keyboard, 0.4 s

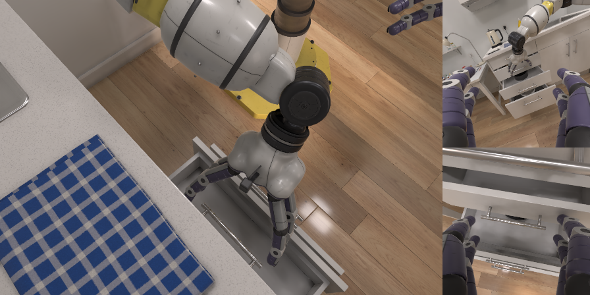R 54 771 180, -31 84 -44, -81 0 58, 202, tips 29 -117 235, 29 116 234, -29 117 235, -29 -117 235. L 487 532 517, -79 18 -59, -50 36 78, 202, tips 29 117 235, 29 -117 234, -29 -117 234, -29 117 234. Camera 985, 3 91 42, 100 -3 0

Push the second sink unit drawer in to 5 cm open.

R> a3 f1 s3
